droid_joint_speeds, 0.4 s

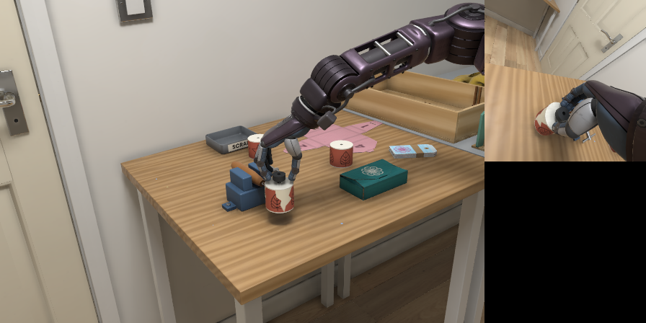R joints 112 17 -109 93 -97 50 -131, 538 73 102, 0 0 -100, 83 56 0, 31, tips 13 17 104, 18 61 105, 3 61 105, -11 61 102, -24 63 92. Torso joints 509. Base. Camera 12 614 476, 69 -59 -41, -67 -74 -7

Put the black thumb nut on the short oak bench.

[0.00, 0.00, 0.00, 0.00, 0.00, 0.00, 0.01, 0.73, 0.002, 0.013, 0.001, 0.000, -0.013, 0.000, -0.001, -0.014, 0.000, -0.001, -0.013, 0.000, 0.000, -0.013, 0.000, 0.000, 0.000, 0.000, 0.000]
